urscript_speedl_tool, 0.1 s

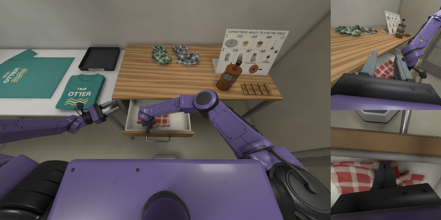R -108 765 279, 1 100 1, -97 1 -25, 4. L -274 525 306, 82 9 56, 57 0 -82, 42. Base. Head 0 62. Camera 1523, 0 88 47, 100 0 0

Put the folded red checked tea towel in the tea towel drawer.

speedl(in_tool([0.000, 0.000, 0.000, 0.00, 0.00, 0.00]), a=5) # right
rq_move(255) # right
speedl(in_tool([0.000, 0.000, 0.000, 0.00, 0.00, 0.00]), a=5) # left
rq_move(141) # left
set_base([0.000, 0.000, 0.00])
set_head([0.00, 0.00])
